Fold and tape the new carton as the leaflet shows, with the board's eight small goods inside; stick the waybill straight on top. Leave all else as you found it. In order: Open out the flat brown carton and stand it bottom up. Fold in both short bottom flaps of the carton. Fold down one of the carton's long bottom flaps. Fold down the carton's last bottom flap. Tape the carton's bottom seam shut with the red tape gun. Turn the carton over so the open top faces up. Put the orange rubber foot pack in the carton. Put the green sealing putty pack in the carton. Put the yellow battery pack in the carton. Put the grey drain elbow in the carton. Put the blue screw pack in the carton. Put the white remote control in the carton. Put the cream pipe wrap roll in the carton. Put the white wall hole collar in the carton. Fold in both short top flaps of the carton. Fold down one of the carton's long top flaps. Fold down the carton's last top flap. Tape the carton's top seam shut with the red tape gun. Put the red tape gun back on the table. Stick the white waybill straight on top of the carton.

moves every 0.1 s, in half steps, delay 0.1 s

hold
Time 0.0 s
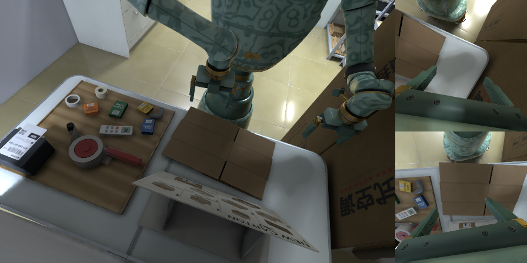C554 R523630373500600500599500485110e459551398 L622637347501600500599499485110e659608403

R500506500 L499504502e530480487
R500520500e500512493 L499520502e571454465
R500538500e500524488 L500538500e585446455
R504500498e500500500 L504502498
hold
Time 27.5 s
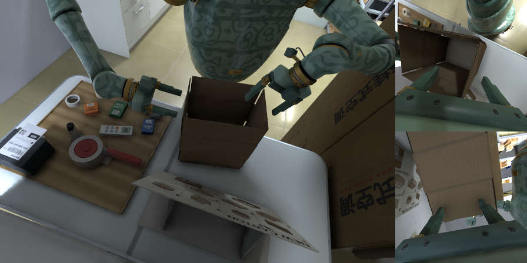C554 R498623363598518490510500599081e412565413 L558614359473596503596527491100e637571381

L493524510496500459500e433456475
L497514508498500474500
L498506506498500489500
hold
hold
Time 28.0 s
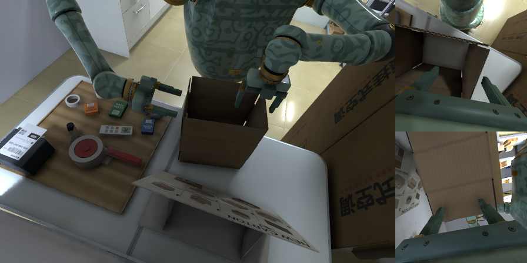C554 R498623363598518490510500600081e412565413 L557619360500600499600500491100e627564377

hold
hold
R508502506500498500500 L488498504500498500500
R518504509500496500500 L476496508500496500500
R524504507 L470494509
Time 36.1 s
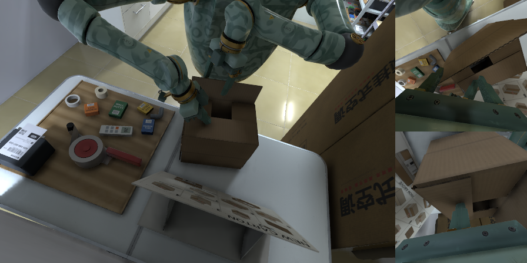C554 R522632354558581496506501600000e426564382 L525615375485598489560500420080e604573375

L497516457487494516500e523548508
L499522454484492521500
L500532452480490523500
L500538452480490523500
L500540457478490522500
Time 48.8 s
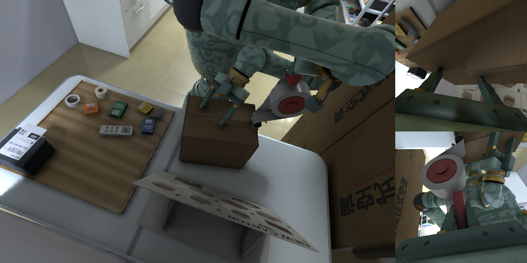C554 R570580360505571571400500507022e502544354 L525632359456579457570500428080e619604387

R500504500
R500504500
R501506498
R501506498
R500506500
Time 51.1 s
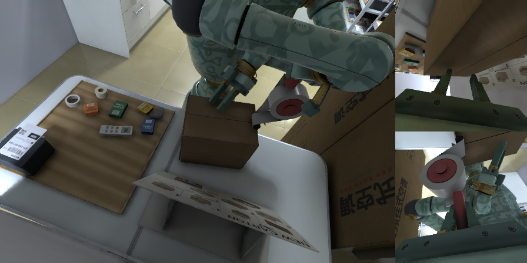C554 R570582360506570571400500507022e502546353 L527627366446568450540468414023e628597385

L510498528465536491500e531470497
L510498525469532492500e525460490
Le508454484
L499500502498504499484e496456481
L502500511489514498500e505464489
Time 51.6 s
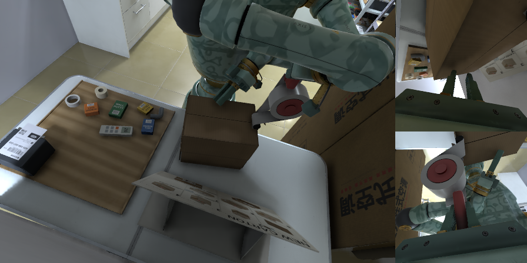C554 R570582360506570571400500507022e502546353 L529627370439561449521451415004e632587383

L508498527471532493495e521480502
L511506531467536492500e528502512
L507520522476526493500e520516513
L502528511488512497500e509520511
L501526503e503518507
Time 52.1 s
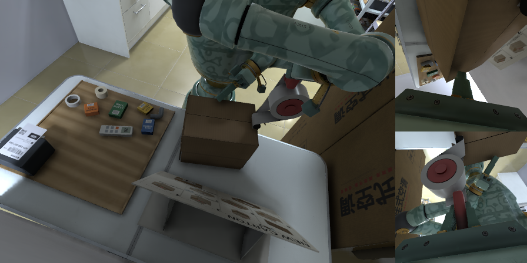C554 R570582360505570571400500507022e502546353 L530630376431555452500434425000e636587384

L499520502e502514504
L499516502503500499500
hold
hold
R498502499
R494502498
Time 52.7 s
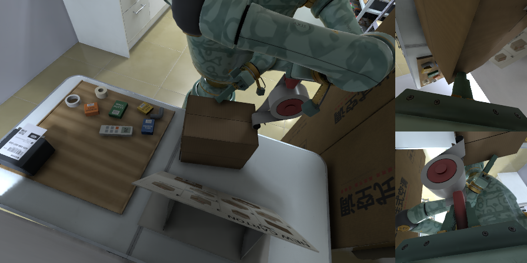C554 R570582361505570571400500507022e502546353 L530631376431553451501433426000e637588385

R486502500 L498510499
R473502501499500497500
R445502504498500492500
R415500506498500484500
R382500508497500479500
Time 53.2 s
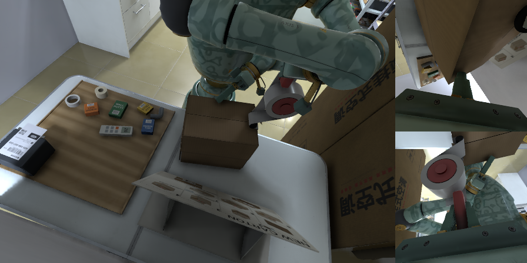C554 R562582361509570571400505507022e487547352 L530631376430553452501433426000e637588385

R364502511496500473500
R356504511498498470500
R355508512498498470500
R358512512497498472500
R357516513496500473500
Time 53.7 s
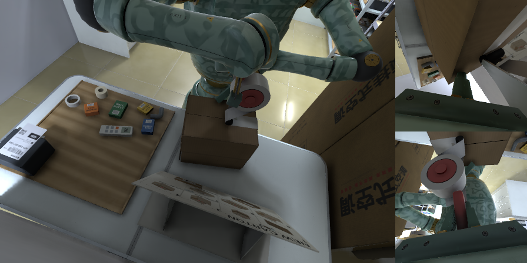C554 R528582364528567569405532507022e446554364 L530631376431553452500433426000e637588385

R357518513498500474500
R360522513498498474500
R368524511497498476500
R378526511497500479500
R398524509498500484500
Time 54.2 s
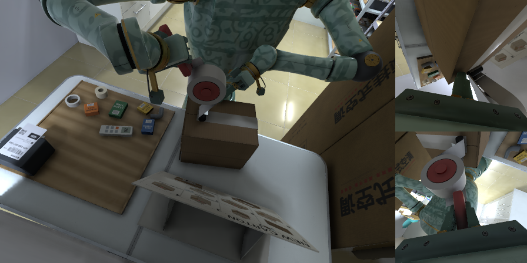C554 R492586366545558568418557506022e422561389 L530631376431553452500433426000e637588385

R419522506498498489500
R437520504498498489500 L500512500
R447520504498500489500
R453524502499500490500
R462524504500500488500
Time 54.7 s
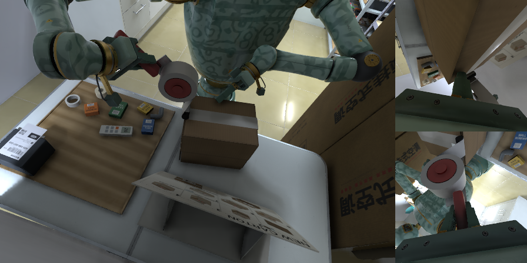C554 R474592368553551567428569505022e417563398 L530631376431553452500433426000e637588385

R473524501499500487500
R484526502498500489500
R502518501498500489500
R513508499500502488500
R513510499501500491500
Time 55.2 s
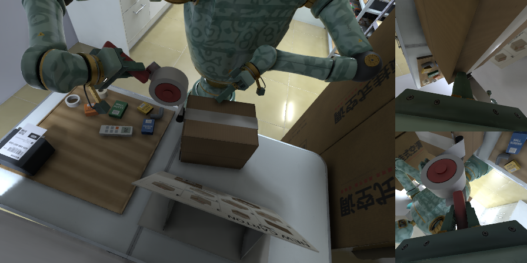C554 R469598368558547567433574505022e416564400 L530631376431553452500433426000e637588385

R510514499499500487500
R507520500
R507524500
R507522500
R510514499499500490500
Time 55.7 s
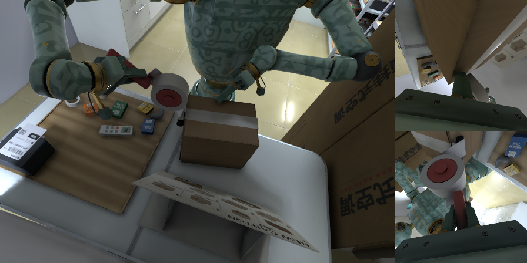C554 R470604368558547567433574505022e416565399 L530631376431553451500433426000e637588385

R517498499499500497500
R527484499499500504500
R535476497501500510500
R538476496501500510500
R527482499501500503500
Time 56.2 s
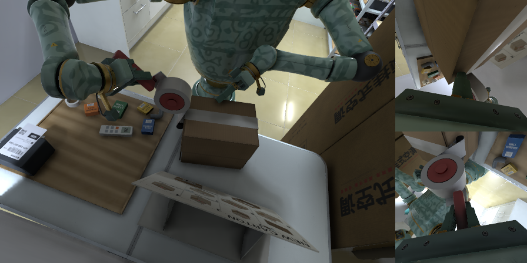C554 R475602367551554567424564506022e418564396 L530631376431553451500433426000e637588385

hold
hold
R507496500
R506496499
R497492501
R484488502
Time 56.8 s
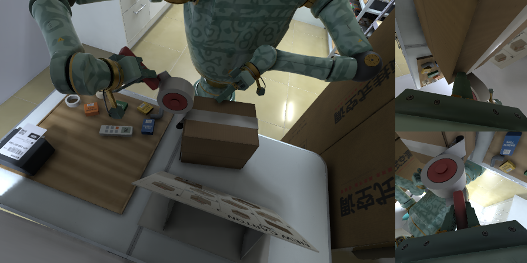C554 R476602367550555567423563506022e418564396 L530631376431553451500433426000e637588385

R469486499499504494500
R458490494498510506500 L499510502
R463496487496518517500 L499500502
R472504481493526524500 L501486498506498499510
R476510475491534532500 L508476491512488503507
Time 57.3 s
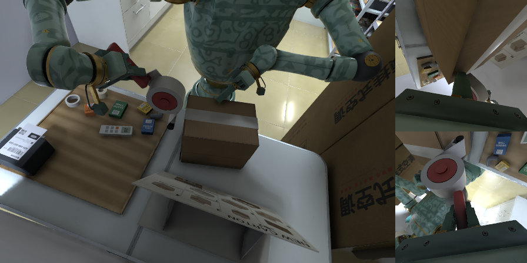C554 R468600365552560561420558512022e415563402 L530631376431554452500434425000e637587385

R477514473492540538500 L519472482522474507505
R478514471491542539500 L530476469533460512500
R478516468490542541500 L538484460539450516516e519504510
R479516470490542541500 L543492457543444519500e517506511
R480518472491542539500 L544492455546442518509
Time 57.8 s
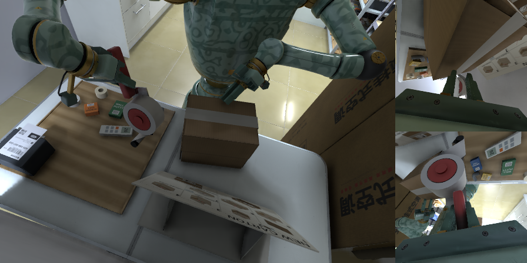C554 R461605357543583536413528540022e414563407 L537625368441560446532456416023e641587387

R479520474490538537500 L545492458547442519500
R478522476490538537500 L544492459546442518509
R476532475491542542500 L545494460544442520500
R475544472490548548500 L544496462546440521509
R478556476489550550500 L545500468549434523500e513486502
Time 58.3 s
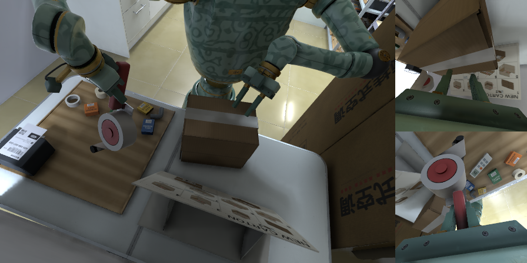C554 R455613350517597516428501570022e414563406 L549623357457574448577499436050e645586388

R480564480488548547500 L545502475550432526500e515486503
R481568482489544546500 L540504486543436526500
R481570485489544546500e516506453 L533504493537444524504
R483570486489544546500e523502443 L530506498533448522500
R483568486489544546500 L528508502533446522500
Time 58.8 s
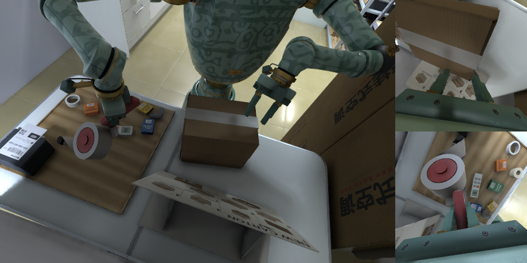C554 R450631345479597507468486594022e418564396 L560624353466584458593535494054e649585390

R482568488488544547500 L529512503535444523500
R483568489490544548500 L530512505534442525503
R485566490491542547500 L528512509534444525500
R487564491490540544500 L525512509534446525500
R487566494491534539500e563540436 L523516508536448526500
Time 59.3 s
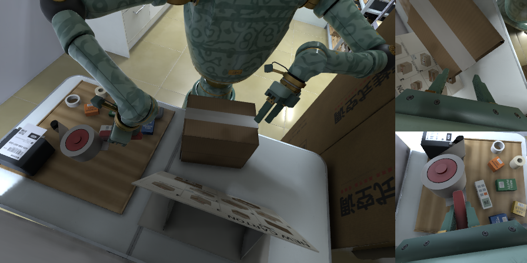C554 R445651341443580516516492598022e430572377 L568628354465588468568547556057e655586395

R491566496492526531500e559538448 L521518509535454528503
R495564497495516518500 L519518508532458528500
R497562501498508511500 L516522508534462532500
R499556502e533536483 L512534508540466541500
R500548500499500504500e529524485 L509544508545472551500
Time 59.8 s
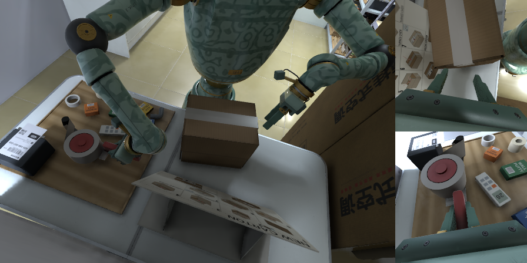C554 R444667341434572522531499595022e441582369 L572633356452585479532539587060e661592404

R500532500e522518488 L502552508544484557500
R499520502499500504538e514514493 L496554507537496560500
R500508500 L493554503533500563500
L493552503533500563500
L493546503529502558500
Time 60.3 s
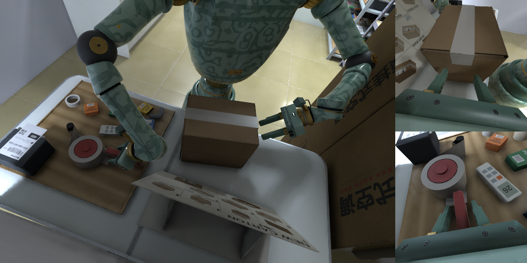C554 R444674341433571522531500595060e445585368 L572647357415553500509514599060e658610416

L496536502523502549500
L497524501516500534500
L499514502510500521500e465530506
L499506502505500511500
hold
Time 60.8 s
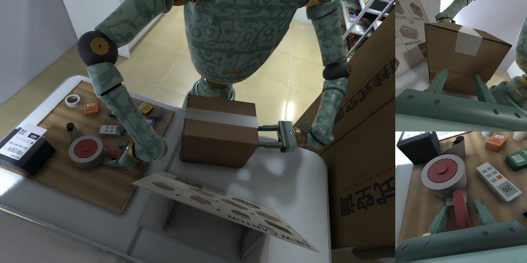C554 R444674341433571522531500595060e445585368 L571655357403521507507500600060e648620418

hold
hold
R499488502
R501474503
R503454502499500497500
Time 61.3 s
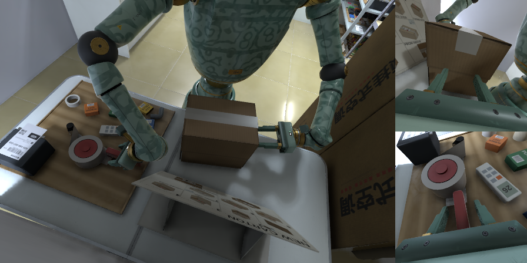C554 R444673341433571522531500595060e444583368 L571655357402521507507500600060e648620418

R511440505499500490500
R529440510494498472500
R548450515491498456500
R566460520489496440500
R578464523486496431500
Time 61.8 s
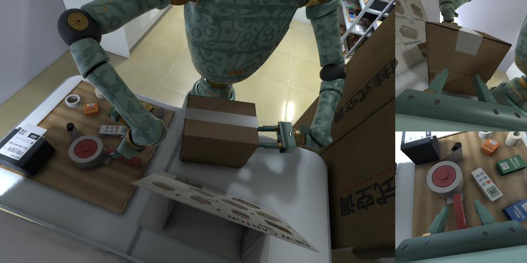C554 R451659343451586517529497596060e430574378 L571655357402521507507500600060e648620418

R584464525485496425500
R587462524484496422500
R587462524484496422500
R584466525484494420500
R579474526484494420500
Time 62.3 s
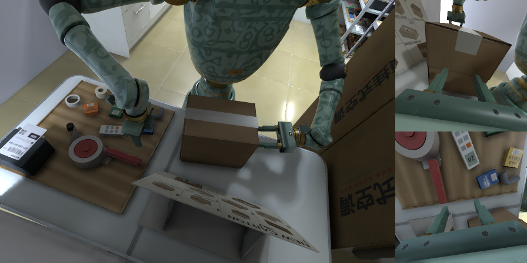C554 R475649350522597503519493598060e417569399 L571655357402521507507500600060e648620418

R571484527485496421500
R557494526486496426500
R546502521486498434500
R539506521488498439500
R534510520488498442500
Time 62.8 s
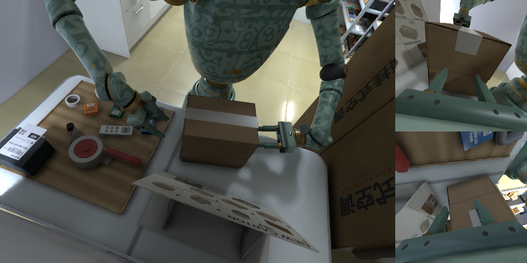C554 R489647356572570496511494599060e414568407 L571655357402521507507500600060e648620418

R532512521487498443500
R530512520486498445500
R527508518488500449500
R518504512491500463500
R509502508494500477500
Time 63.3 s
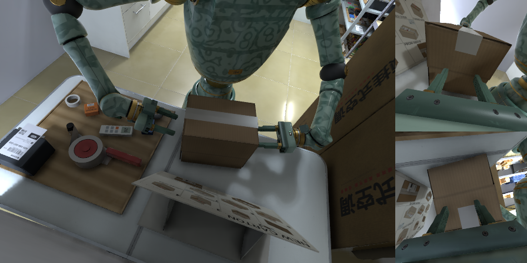C554 R497650362596528493508499600060e417578401 L571655357402521507507500600060e648620418

R504500505
Re503500492
R502498501
hold
hold
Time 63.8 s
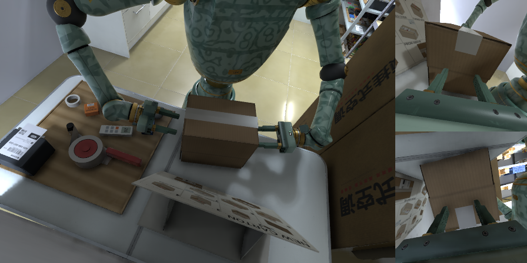C554 R498650363598521492508500600060e418579399 L571655357402521507507500600060e648620418

R506500502 L493498503
R515500503 L486498503e489508502
R525500502 L481500504e483512503
R528498504 L478500505500502500500e484512502
R522498503500502500500 L482500505e490508501
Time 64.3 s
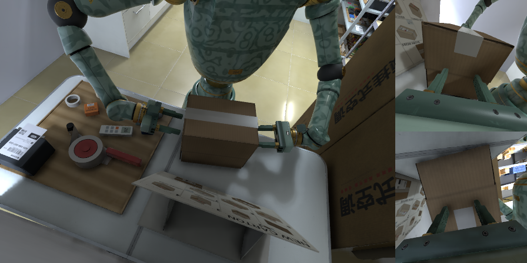C554 R502650363598521493508500600060e419580398 L567655358402521508508500600060e646622418

R514498500 L487498501
R507500500
R507500500 L492498502
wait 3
R507498500 L492496502499500502500
R507488500496500499500 L492486502494500501500
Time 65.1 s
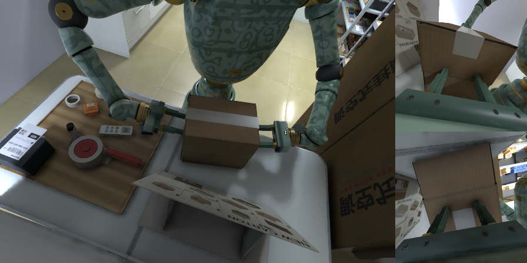C554 R504650363597521492508500600060e419580398 L567655358403521508508500600060e645622418

R506474502490500501500 L492474502490500501500
R507466504479500503500 L492466502479500503500
R508464506466500501500 L492462502465500506500
R507466507448500502500 L492464502450500507500
R508470510434498502500 L490466501436502510500
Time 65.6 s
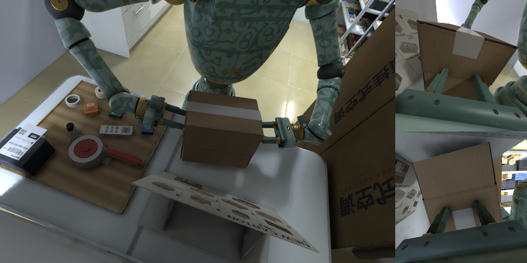C554 R503643364597520486508525596060e416575403 L566647358402520503508525597060e648622421

R508480510421496500500 L491474499422504516500
R508492510412494499500 L489484498413506519500
R507510507406490500500 L489500498407508520500
R507522507403486501500 L489510498406510519500
R507530504403484501500 L488514497406514519500
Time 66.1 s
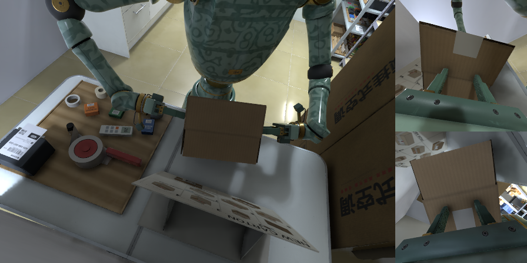C554 R504642366598505482505586550060e417580403 L566645357400506500506586551060e639629426

R507530504404482504500 L488514497404518518500
R506524502404480508500e519532479 L489508498404520515500
R506518499403480513500e514516478 L491498499404520511500
R503514495404480515500e508508488 L491494499404520508500
R503514492406482519500e501502498 L491494499403518505500
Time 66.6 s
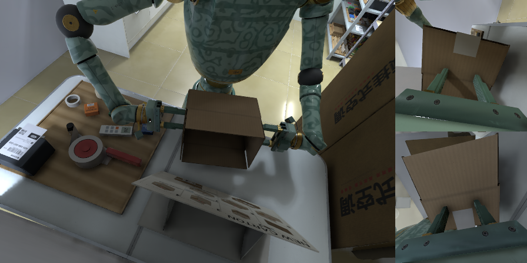C554 R503648366600501497498594467060e421587398 L565647356401504515499594467060e628630418

R502514489406486522500e497494501 L491496499403516505500
R503516488406490522500e496490502 L490500501404514504500
R504522486407494520500 L490510501407510503500
R503530485413496519500 L490520501411508504500
R503534488424500517500 L491528503421506503500
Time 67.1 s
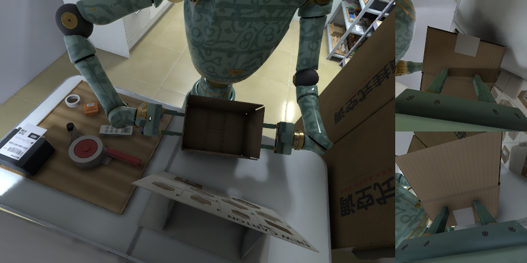C554 R502653363599517499492538408060e420587399 L565649355403518515493539408060e623631418

R503534488435502512500 L491532503433504504500
R507532490451502509500 L491530506452504504500
R507528493468502505500 L491528506469504503500
R506522494484502502500 L492522504484504502500
R507516497 L492520504494504501500
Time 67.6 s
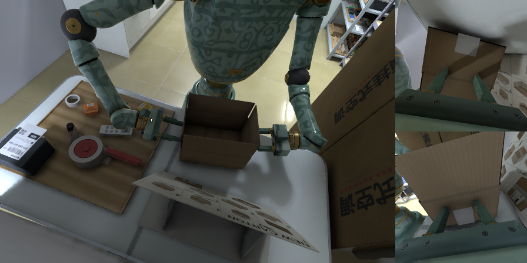C554 R502661362597521492492500400060e422592401 L565657355403521508492501400060e618634422

R505512496 L492514504
R505508496 L494510506
hold
R506500499 L495504504
hold
hold
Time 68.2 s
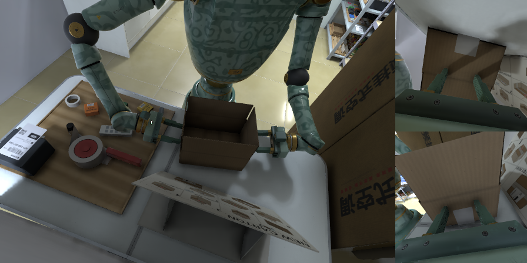C554 R502663361597521492492500400060e422593400 L565659355402520509491500400060e617634421

R500500500 L502502504
R492498502501502503505 L512500503
R484490502502502516500 L522496500
R482480502503500531505 L528494497e511498495
R483472503505500544500 L528494497e509498497
R485468505505500547504 L523496498e511498498
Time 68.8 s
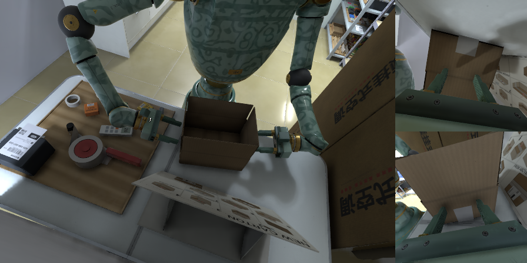C554 R499661362593535492491500400070e418583402 L570658355403521510490500400060e620633420

R488470504505500544500 Le508496498
R490476501503500535500
R493482500503502524500
R496490499503502514500
hold
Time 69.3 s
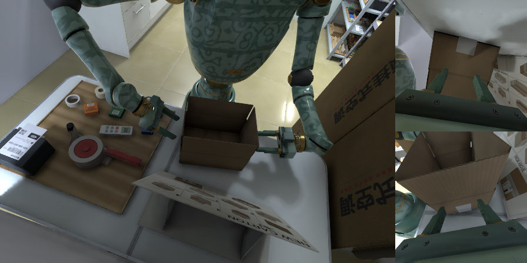C554 R496655362577563493491500400074e415572405 L572658355403521510490500401060e621633420

R500498500501500503500
hold
hold
hold
L502500501 B500500499
L506500502500498500500 B500500498
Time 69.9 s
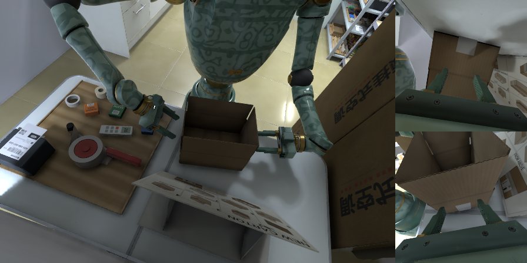C554 R496654362576565493490500400074e415572405 L572658355403521510490500401060e621633420

L508498503 B500500496
L509498504500498500500 B500500494
L512500503500496500500 B500500491
L514500504500496500500 B500500490
L516498505500496500500 B500500488
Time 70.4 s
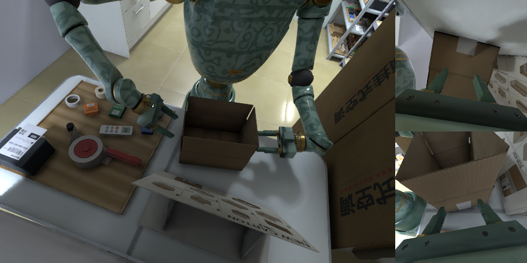C554 R494654363576565491488500401074e413572408 L572658354403521509490500400060e622634421

L520500506500494500500 B500500487
L522500507500494500500 B500500485
L524498507500494500500 B500500484
L524498507500494500500 B500500482
L526500508499492502500 B500500481
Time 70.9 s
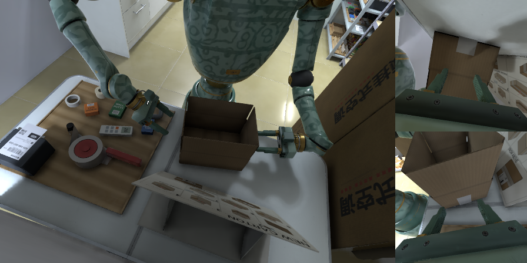C554 R489654366575565487483500401074e411572416 L572658355403521510490501400060e623635421

L528500509499492502500 B500500480
L532500509500492500500 B500500479
L532500509500492500500 B500500478
L532500509500492500500 B500500477
L534498510500490500500 B500500476
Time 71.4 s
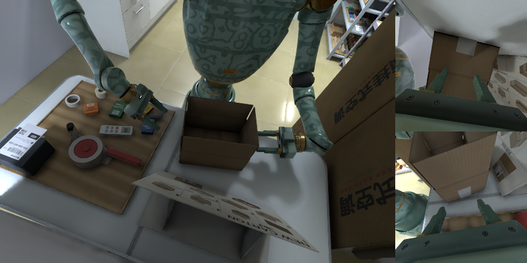C554 R482654370574565481476500403074e408572426 L572658355403521510490500401060e624636421

L536498511500490500500 B500500475
L536500511500490500500 B500500475
L535500509500490500500e511502527 B500500475
L535500509500490500500e510502525 B500500475
L534500510500492500500e514502526 B500500475
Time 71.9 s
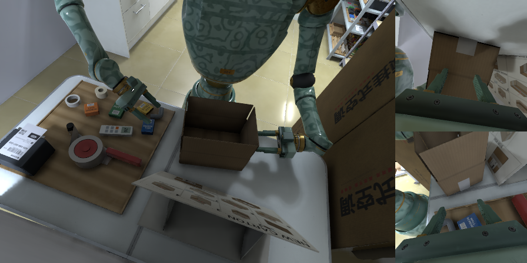C554 R474654376572565475467500406074e405572439 L571658354403521510490500400060e625637421

L536500511500492500500 B500500475
L537500510502490501500 B500500476
L535498509500490500500 B500500476
L534500510500492500500 B500500476
L532500509500492500500 B500500477
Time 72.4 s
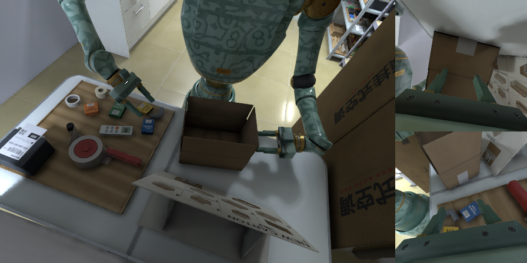C554 R467654383569565468458500409074e404572452 L571658354403522510490500401060e626637421

L531500508499492502500 B500500478
L529500510500492500500 B500500479
L529498507500492500500 B500500480
L526500508500492500500 B500500481
L526500508500494500500 B500500482
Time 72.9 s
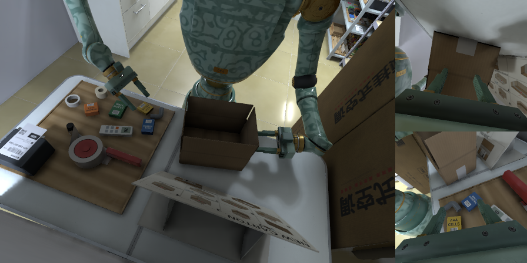C554 R461654389567565463451500413074e404572462 L571658354403521510489500401060e627636420

L524498507500494500500 B500500484
L521498504502494501500 B500500486
L518500505502494501500 B500500487
L516500505500496500500 B500500488
L514500504 B500500490
